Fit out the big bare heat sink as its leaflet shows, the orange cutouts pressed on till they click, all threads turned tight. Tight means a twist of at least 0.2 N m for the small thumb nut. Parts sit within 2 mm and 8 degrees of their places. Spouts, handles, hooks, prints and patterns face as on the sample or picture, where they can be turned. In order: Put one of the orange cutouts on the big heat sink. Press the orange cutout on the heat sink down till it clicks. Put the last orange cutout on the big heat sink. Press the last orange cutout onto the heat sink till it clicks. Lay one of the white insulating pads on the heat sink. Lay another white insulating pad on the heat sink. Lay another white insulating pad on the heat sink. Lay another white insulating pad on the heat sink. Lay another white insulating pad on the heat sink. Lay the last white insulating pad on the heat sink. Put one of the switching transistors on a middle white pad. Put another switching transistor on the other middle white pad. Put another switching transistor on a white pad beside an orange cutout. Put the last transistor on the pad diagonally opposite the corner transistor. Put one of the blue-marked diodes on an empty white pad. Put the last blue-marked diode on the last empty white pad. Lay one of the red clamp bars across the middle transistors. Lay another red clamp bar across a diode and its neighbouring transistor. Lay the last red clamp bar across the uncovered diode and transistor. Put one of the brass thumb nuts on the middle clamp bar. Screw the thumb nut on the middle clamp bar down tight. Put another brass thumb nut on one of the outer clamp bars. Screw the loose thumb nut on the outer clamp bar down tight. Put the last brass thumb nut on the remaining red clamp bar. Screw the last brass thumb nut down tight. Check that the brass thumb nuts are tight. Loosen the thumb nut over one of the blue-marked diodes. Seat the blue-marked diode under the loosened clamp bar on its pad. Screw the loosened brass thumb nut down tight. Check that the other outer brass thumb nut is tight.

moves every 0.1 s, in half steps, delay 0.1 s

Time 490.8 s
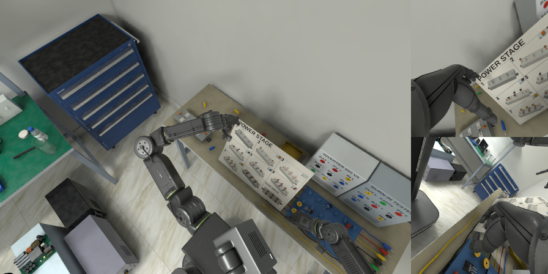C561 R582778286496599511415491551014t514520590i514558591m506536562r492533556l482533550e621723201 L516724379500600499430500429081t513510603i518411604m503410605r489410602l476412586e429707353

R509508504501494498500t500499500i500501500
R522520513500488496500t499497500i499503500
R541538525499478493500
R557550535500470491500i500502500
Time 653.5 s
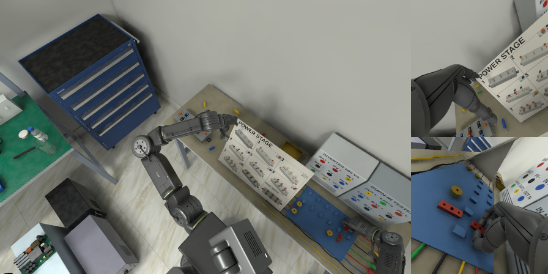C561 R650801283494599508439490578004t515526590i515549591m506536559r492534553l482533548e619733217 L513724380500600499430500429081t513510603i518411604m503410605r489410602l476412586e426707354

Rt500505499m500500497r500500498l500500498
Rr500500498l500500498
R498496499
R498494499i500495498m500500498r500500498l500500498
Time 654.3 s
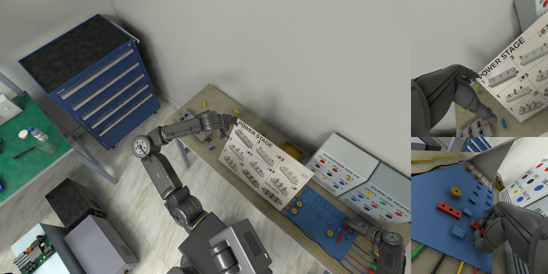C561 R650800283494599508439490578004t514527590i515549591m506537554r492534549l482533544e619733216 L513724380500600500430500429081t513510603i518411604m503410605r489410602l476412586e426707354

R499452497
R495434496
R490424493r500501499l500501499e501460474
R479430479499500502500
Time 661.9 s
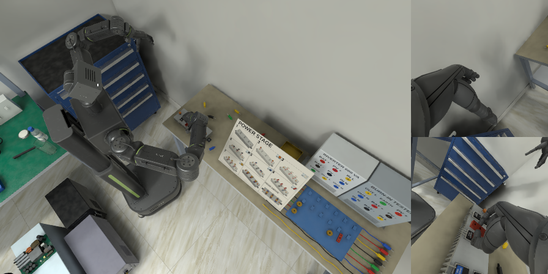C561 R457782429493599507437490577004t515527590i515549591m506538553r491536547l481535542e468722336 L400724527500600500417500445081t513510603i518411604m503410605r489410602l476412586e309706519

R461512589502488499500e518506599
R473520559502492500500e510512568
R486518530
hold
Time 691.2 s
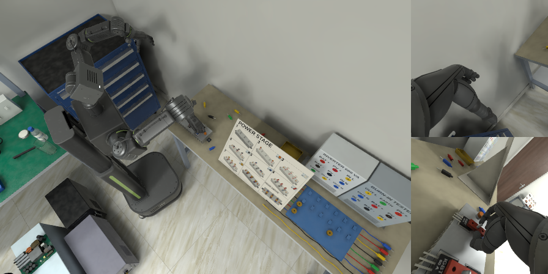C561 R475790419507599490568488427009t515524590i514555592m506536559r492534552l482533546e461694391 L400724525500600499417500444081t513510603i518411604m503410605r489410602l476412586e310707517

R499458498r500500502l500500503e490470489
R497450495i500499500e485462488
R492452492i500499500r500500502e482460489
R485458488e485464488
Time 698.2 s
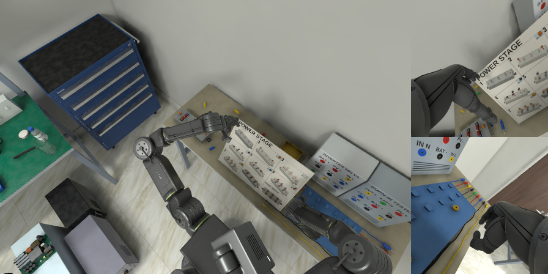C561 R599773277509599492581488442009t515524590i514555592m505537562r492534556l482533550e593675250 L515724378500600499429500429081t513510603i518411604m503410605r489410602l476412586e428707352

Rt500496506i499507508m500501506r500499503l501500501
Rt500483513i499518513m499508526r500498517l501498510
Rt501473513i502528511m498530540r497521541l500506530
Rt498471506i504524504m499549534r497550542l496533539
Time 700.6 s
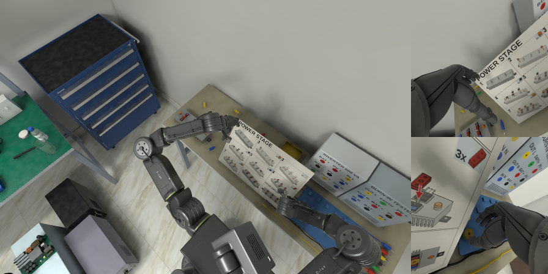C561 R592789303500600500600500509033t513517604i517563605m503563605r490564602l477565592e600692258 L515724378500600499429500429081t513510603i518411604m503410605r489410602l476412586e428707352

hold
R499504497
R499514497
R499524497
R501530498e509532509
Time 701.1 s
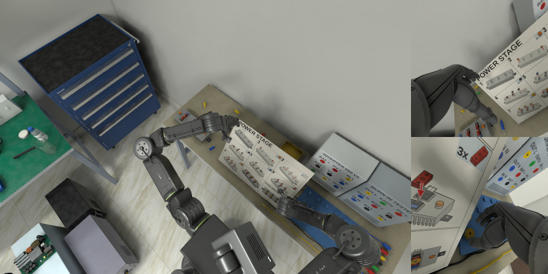C561 R592790303500600500600500509035t513516604i517563605m503564605r490564602l477565592e600693258 L515724378500600499429500429081t513510603i518411604m503410605r489410602l476412586e428707352

R501532498e515540505
R501528498e517540502
R499522497
R499516497
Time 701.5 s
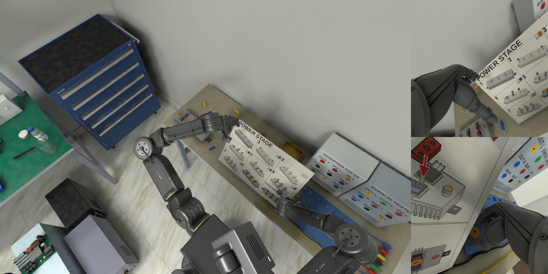C561 R592795303500600500600500509035t513516604i517563605m503564605r490564602l477565592e602698259 L515724378500600499429500429081t513510603i518411604m503410605r489410602l476412586e428707352

R499510497
hold
hold
Rm500499500r500499500l500499500
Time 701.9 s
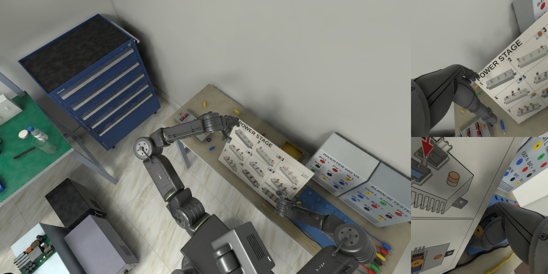C561 R592797303500600500600500509035t513516604i517563605m503564605r490564602l477565592e603701260 L515724378500600499429500429081t513510603i518411604m503410605r489410602l476412586e428707352

Rt500504500i500496500m500495500r500495500l500495500
Rr500495500
Rt500504500i500495500m500495500r500495500l500495500
Rt500504500i500496500m500495500r500495500l500495500
Ri501496500m500495500r500495500l500495500
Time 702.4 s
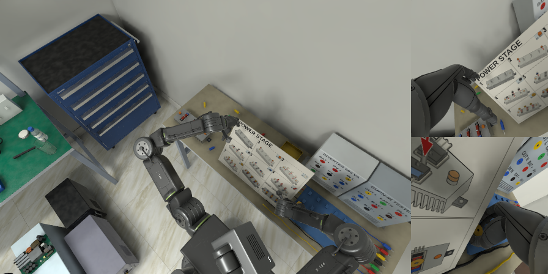C561 R592797303500600500600500509027t513519604i517559605m503559605r490559602l476560592e603701260 L515724378500600499429500429081t513510603i518411604m503410605r489410602l476412586e428707352

Rt500503500i501495500m500495500r500495500l501495500
Rt500504500i500495500m500495500r500495500l501494500
Rt500499500i500495500m500500499r500495500l500495500
Rt500502499i500499499m500499499r500495500l500496500
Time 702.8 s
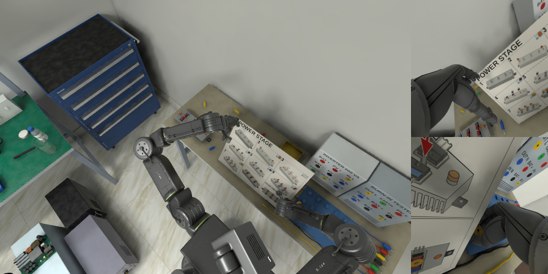C561 R592797303500600500600500509020t513521604i518554605m503554606r490553602l477554592e603701260 L515724378500600499429500429081t513510603i518411604m503410605r489410602l476412586e428707352

Rt500511498i500497499m500497499
Rt501517496i499495498m500495499
Rt501514496
Ri499492498m501493498r500499500l500499500
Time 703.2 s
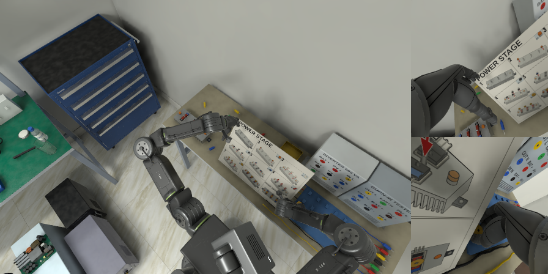C561 R592797303500600500600500509018t513523604i518553605m503554606r490548602l477550592e603701260 L515724378500600499429500429081t513510603i518411604m503410605r489410602l476412586e428707352

Rt500512497
R501496498
R499494497
R499488497
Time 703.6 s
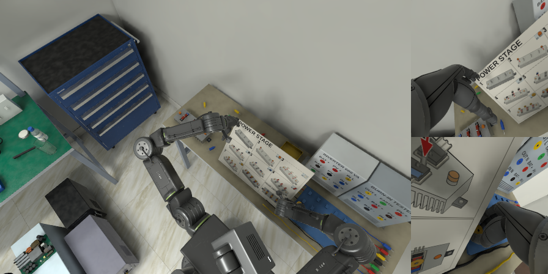C561 R592797303500600500600500509017t513523604i517553605m503554606r490547602l477549592e603701260 L515724378500600499429500429081t513510603i518411604m503410605r489410602l476412586e428707352

R499484497
R501472498
R501462498
R501446498
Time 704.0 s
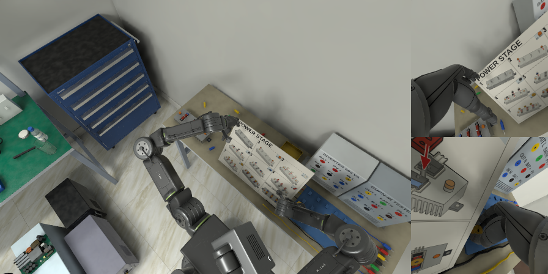C561 R592795303500600500600500509018t513523604i517552605m503553606r490547602l477549592e603699259 L515724378500600499429500429081t513510603i518411604m503410605r489410602l476412586e428707352

R498436495e491450478
R495434491e478436481
R489442486e474438485
R480456477e480452486
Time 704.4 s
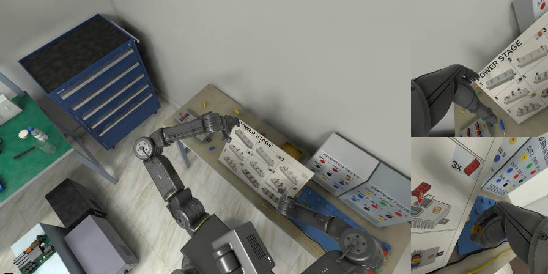C561 R592785303500600500600500509018t513523604i517552605m503553606r490547602l477549592e602691255 L515724378500600499429500429081t513510603i518411604m503410605r489410602l476412586e428707352

R471468468t501515496m500493497e488468488
R457478455t501517495i500492497e491476491
R447484443t501519494i500490497m500492497e489480495
R444488442e487482498
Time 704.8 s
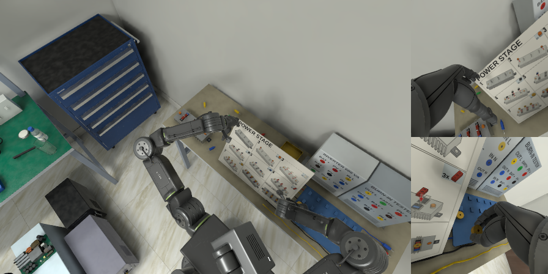C561 R587779298500600500600500509017t513523604i517552605m503553606r490547602l477549592e599684253 L515724378500600499429500429081t513510603i518411604m503410605r489410602l476412586e428707352

R450490447m501492496e480478504
R466494461e479480506
R482496478e485484504
hold
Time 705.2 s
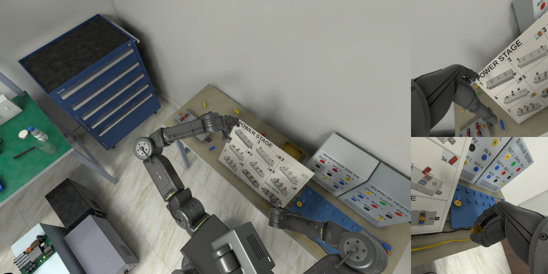C561 R579777290501600501600499509017t513523604i518552605m503553605r490547602l477549592e596681253 L515724378500600499429500429081t513510603i518411604m503410605r489410602l476412586e428707352

hold
hold
hold
B500502500
B500505499
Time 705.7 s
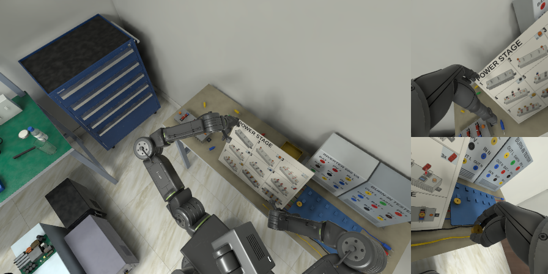C561 R578777289500600500600500509017t513523604i518552605m503553605r490547602l477549592e595680253 L515724378500600499429500429081t513510603i518411604m503410605r489410602l476412586e429707352

B499510498
B499515498
B499521497
B499526497
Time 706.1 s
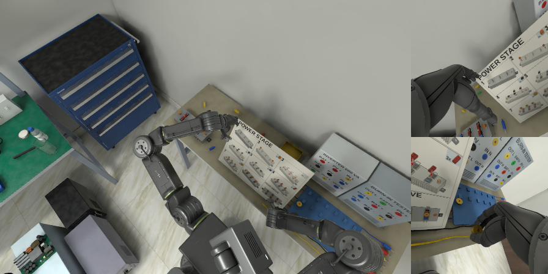C561 R577777290500600500600500509017t513523604i518552605m503553605r490547602l477549592e592680255 L514724379500600500429500429081t513510603i518411604m503410605r489410602l476412586e426707355

B498531496
B498535495
B498539494
B498544493
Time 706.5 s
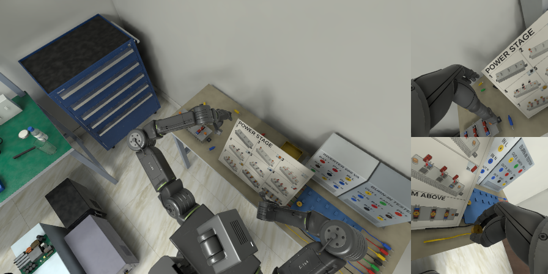C561 R567777298500600500600500507017t513523604i518552605m503553605r490547602l477549592e583680262 L506724388500600500428500430081t513510603i518411604m503410605r489410602l476412586e419707364

B498548493
B498552493
B497555493
B497558492
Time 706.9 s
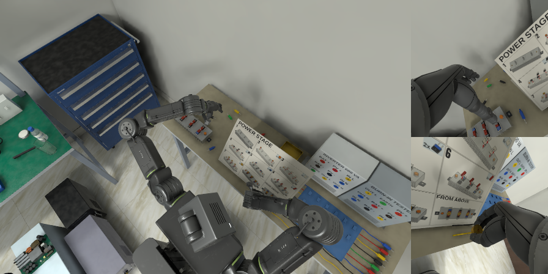C561 R554777309500600500600500505017t513523604i518552605m503553605r490547602l477549592e570680274 L495724400500600500427500432081t513510603i518411604m503410605r489410602l476412586e407707378

B497561491
B497563490
B497566490
B497568490
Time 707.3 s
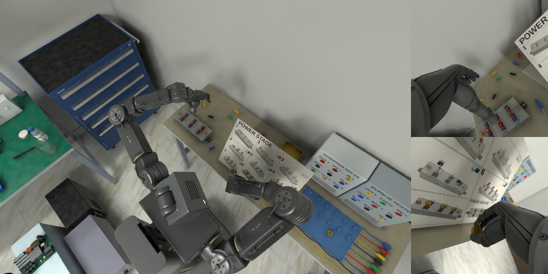C561 R538777324500600500600500503017t513523604i518552605m503553605r490547602l477549592e552680288 L481724417500600500425500433081t513510603i518411604m503410605r489410602l476412586e392707397

B497570490
B497570490
B497571490
B496572490
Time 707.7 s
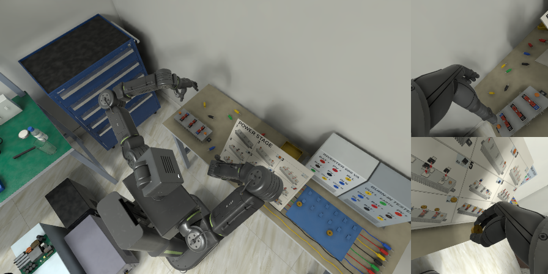C561 R519777342500600500600500500017t513523604i518552605m503553605r490547602l477549592e533680306 L465724437500600499423500436081t513510603i518411604m503410605r489410602l476412586e376707419

B496572490
B497572490
B497571490
B497571489
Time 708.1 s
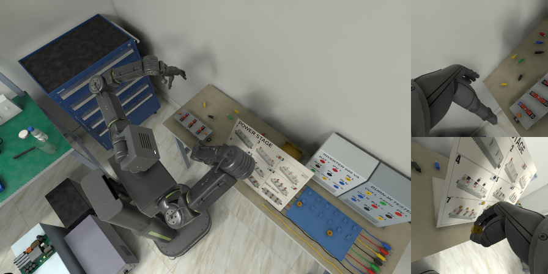C561 R501777362500600500600500497017t513523604i518552605m503553605r490547602l477549592e513680324 L449724457500600499422500438081t513510603i518411604m503410605r489410602l476412586e360707442

B497569490
B497567490
B497565491
B497563491
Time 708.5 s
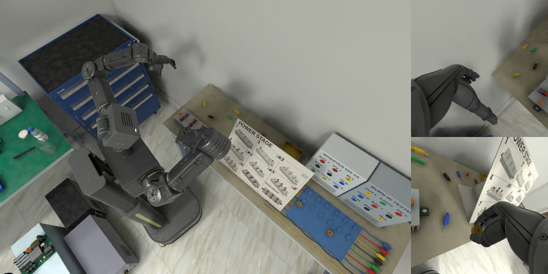C561 R483777381500600500600500494017t513523604i518552605m503553605r490547602l477549592e495680343 L434724478500600499420500440081t513510603i518411604m503410605r489410602l476412586e345707465

B497560491
B497556492
B497553492
B498550493
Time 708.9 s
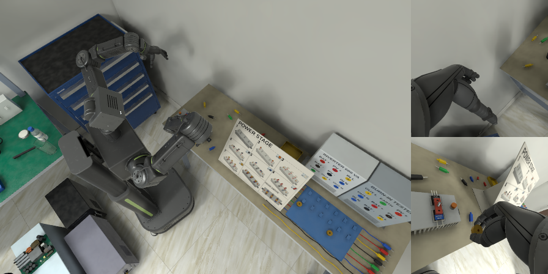C561 R468777398500600500600500492017t513523604i518552605m503553605r490547602l477549592e479680360 L422724496500600499418500442081t513510603i518411604m503410605r489410602l476412586e332707485

B498546493
B498542494
B498537495
B498533495
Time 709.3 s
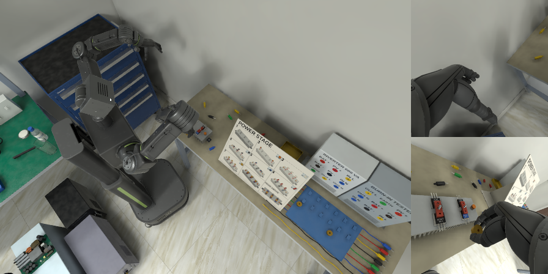C561 R459777410500600500600500490017t513523604i518552605m503553605r490547602l477549592e467680373 L414724509500600499417500444081t513510603i518411604m503410605r489410602l476412586e323707501

B498528496
B499523496
B499518498
B499514498
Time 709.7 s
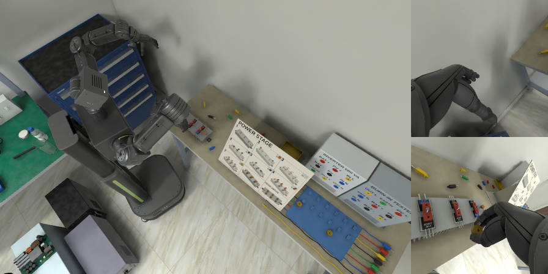C561 R450777419500600500599500489017t513523604i518552605m503553605r490547602l477549592e460680381 L407724519500600499417500445081t513510603i518411604m503410605r489410602l476412586e317707511

B499509499
hold
hold
hold
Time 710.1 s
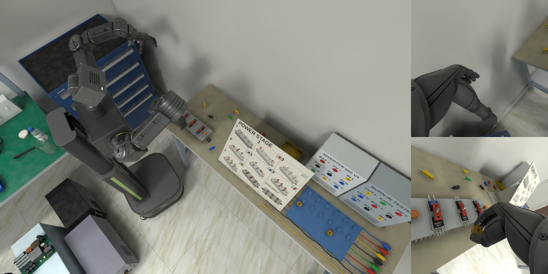C561 R448777422500600500599500488017t513523604i518552605m503553605r490547602l477549592e457680384 L405724522500600499416500445081t513510603i518411604m503410605r489410602l476412586e315707515

hold
hold
R500498500
R515500508500498500500
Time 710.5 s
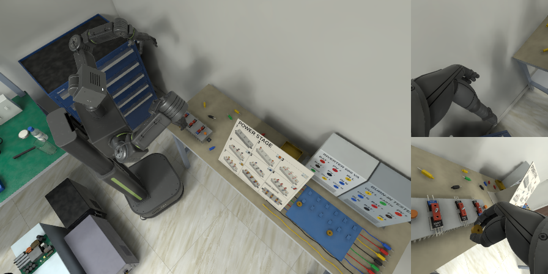C561 R448777422500600500599500488017t513523604i518552605m503553605r490547602l477549592e457680384 L405724522500600500416500445081t513510603i518411604m503410605r489410602l476412586e315707515

R529502516500492500500
R531502516500470500500
R522500512500446500500
R513498507502428500500e513492450
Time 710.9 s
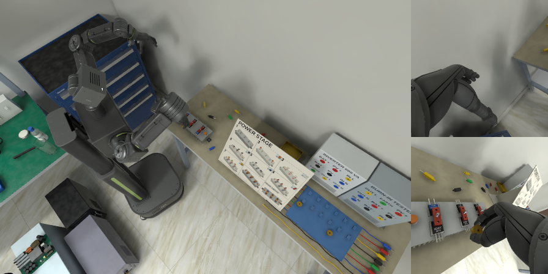C561 R452777424500600500600500494017t513523604i518552605m503553605r490547602l477549592e459680382 L405724522500600499416500445081t513510603i518411604m503410605r489410602l476412586e315707515

R507498504502420500500t501518494i499491497m500491496e525504432
R506500501502418500500e543530412
R508500502500418500500e558558391
R510502502500418500500e557576380
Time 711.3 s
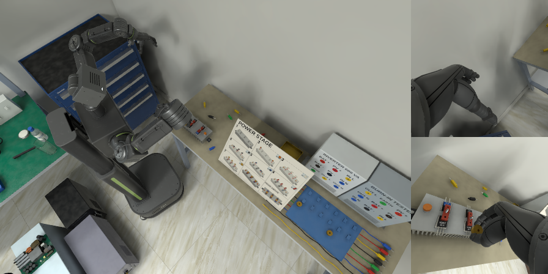C561 R454777426500600500593500537017t513523604i518552605m503553605r490547602l477549592e463681372 L405724522500600499416500445081t513510603i518411604m503410605r489410602l476412586e315707515

R512500503502418500500e545578377
R509500504502418500500e533580385
R507498504502418500500e522574396
R509498504502420500500e512568410
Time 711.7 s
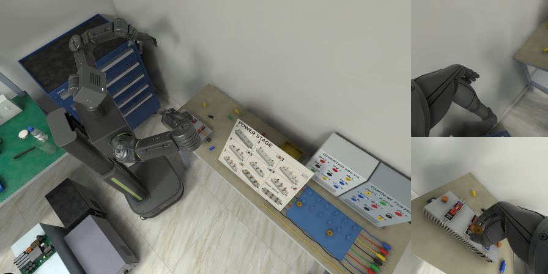C561 R455778427500600499565501576017t513524604i518552605m503553605r490547602l477549592e471693352 L405724522500600499416500445081t513510603i518411604m503410605r489410602l476412586e315707515

R510500502502420500500e505554429
R510500502502420500500e502546451
R509500504502418500500e502536467
R509498506502418500500e505540481
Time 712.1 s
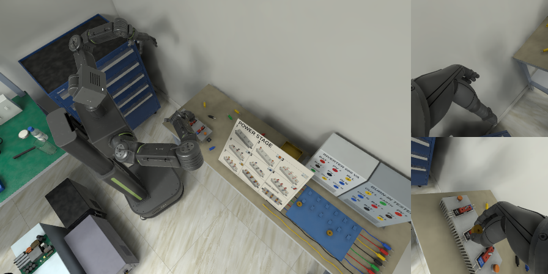C561 R457778428500600499523501597017t513524604i518552605m503553605r490547602l477549592e472703339 L405724522500600499416500445081t513510603i518411604m503410605r489410602l476412586e315707515

R511498507502418500500e508542494
R509498506502418500500e511544507
R509500504502416500500
R507500506502416500500t500517495
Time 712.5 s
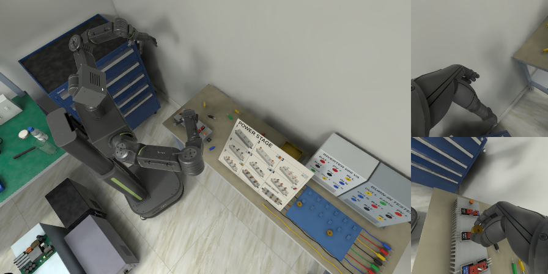C561 R459778429500600499476501597017t513524604i518552605m503553605r490547602l477549592e473710337 L405724522500600500416500445081t513510603i518411604m503410605r489410602l476412586e315707515

R505500505502416500500
R505500505502418500500
R505500503502418500500e512526559
R507502504502418500500
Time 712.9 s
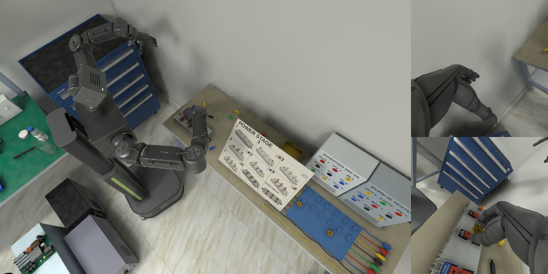C561 R460778430500600499433500574017t513523604i517552605m503553605r490547602l477549592e476717343 L405724522500600500416500445081t513510603i518411604m503410605r489410602l476412586e315707515

R507502504500418500500e508506576
R507504504500418498500e505508578
R507504504500418498500e501494585
R505506503500418498500e496478583
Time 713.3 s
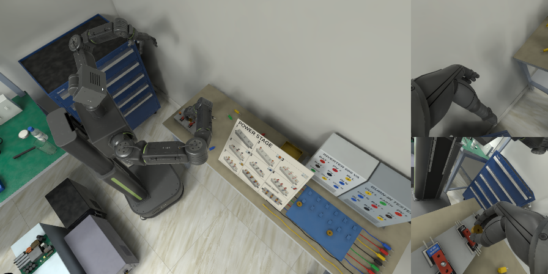C561 R462779431500600500406500535017t513523604i517552605m503553605r490547602l477549592e477719354 L405724522500600500416500445081t513510603i518411604m503410605r489410602l476412586e315707515

R503508503500418500500e488456596
R503508503500422500500e477428601
R502508500500428500500e466414605
R502504499500452498500e468430577
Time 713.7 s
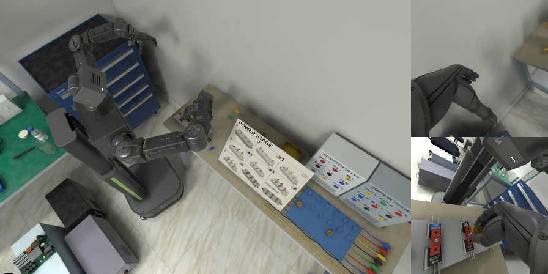C561 R463780432500600500400500493017t513523604i517552605m503553605r490547602l477549592e476713369 L405724522500600500416500445081t513510603i518411604m503410605r489410602l476412586e315707515

hold
hold
hold
R501500496500500500500
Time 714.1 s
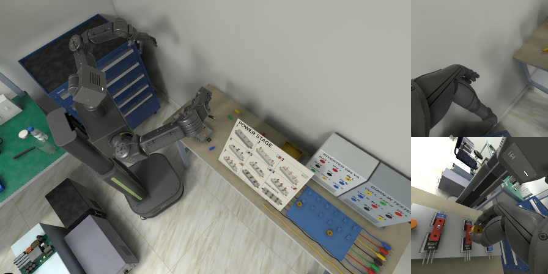C561 R463781432500600500406500467017t513523604i517552605m503553605r490547602l477549592e472704378 L405724522500600499416500445081t513510603i518411604m503410605r489410602l476412586e315707515

hold
hold
Rt499518494i500491497
R501502496
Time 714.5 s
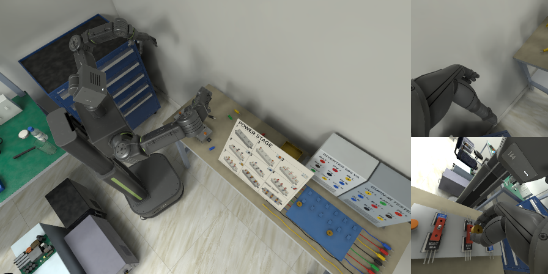C561 R463781432500600500406500467017t513523604i517552605m503553605r490547602l477549592e472704378 L405724522500600499416500445081t513510603i518411604m503410605r489410602l476412586e315707515

R501504496
R501506496
R499506498
R499506498
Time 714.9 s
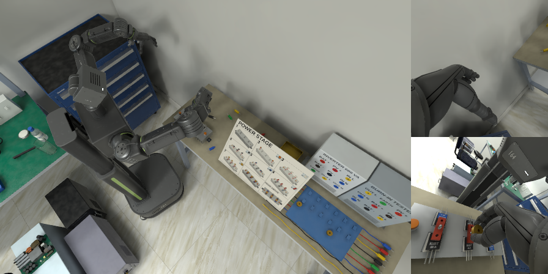C561 R463782432500600500406500467017t512523604i518552605m503554605r490547602l477549592e472705378 L405724522500600499416500445081t513510603i518411604m503410605r489410602l476412586e315707515

hold
hold
R501498496t502518494
R501494496500498500500
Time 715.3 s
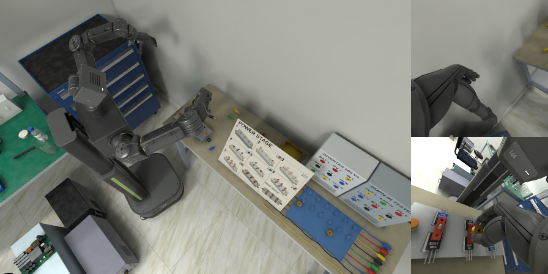C561 R463782432500600500406500467017t511523604i518552605m503553605r490547602l477549592e472705378 L405724522500600499416500445081t513510603i518411604m503410605r489410602l476412586e315707515

hold
hold
hold
hold
